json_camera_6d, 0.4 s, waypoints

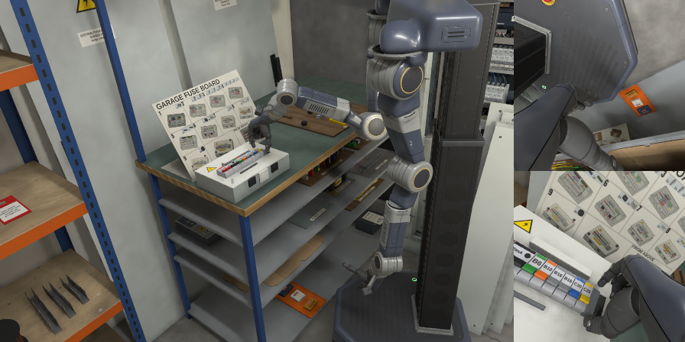R 11 -86 1487, 4 90 43, -72 -28 64, 32, tips 14 14 124, 14 78 125, 6 44 66, -10 42 58, -22 41 53. L 344 372 1503, -54 2 84, -58 -73 -36, 96, tips 15 12 123, 21 -106 124, 4 -106 125, -13 -107 122, -28 -104 102. Base. Camera 1616, -10 -86 -50
{"right": {"position": [0.011, -0.086, 1.487], "rotation": [-0.694, 0.336, -0.637, -0.719, -0.276, 0.638], "gripper": 0.032, "thumb": [0.014, 0.014, 0.124], "index": [0.014, 0.078, 0.125], "middle": [0.006, 0.044, 0.066], "ring": [-0.010, 0.042, 0.058], "little": [-0.022, 0.041, 0.053]}, "left": {"position": [0.344, 0.372, 1.503], "rotation": [-0.604, 0.686, -0.406, -0.582, -0.727, -0.363], "gripper": 0.096, "thumb": [0.015, 0.012, 0.123], "index": [0.021, -0.106, 0.124], "middle": [0.004, -0.106, 0.125], "ring": [-0.013, -0.107, 0.122], "little": [-0.028, -0.104, 0.102]}, "base": [0.000, 0.000, 0.000]}

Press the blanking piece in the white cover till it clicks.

{"right": {"position": [0.011, -0.087, 1.486], "rotation": [-0.694, 0.337, -0.637, -0.719, -0.276, 0.638], "gripper": 0.032, "thumb": [0.015, 0.014, 0.124], "index": [0.015, 0.080, 0.125], "middle": [0.006, 0.043, 0.073], "ring": [-0.010, 0.040, 0.065], "little": [-0.021, 0.039, 0.058]}, "left": {"position": [0.344, 0.372, 1.503], "rotation": [-0.604, 0.686, -0.407, -0.582, -0.728, -0.363], "gripper": 0.096, "thumb": [0.015, 0.012, 0.123], "index": [0.021, -0.106, 0.124], "middle": [0.004, -0.106, 0.125], "ring": [-0.013, -0.107, 0.122], "little": [-0.028, -0.104, 0.102]}, "base": [0.000, 0.000, 0.000]}
